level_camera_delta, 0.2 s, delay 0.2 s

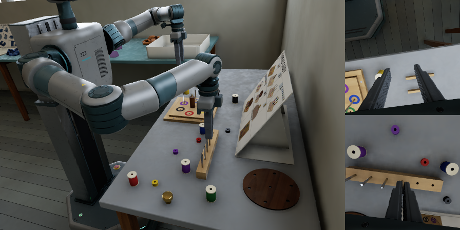R 83 506 712, 0 100 0, 33 0 94, 4. L 2 422 1337, 0 100 0, 33 0 94, 52. Base. Camera 583, -5 50 86, 100 10 0

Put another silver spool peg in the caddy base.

R503464557500500500496 L500500500 B500500500
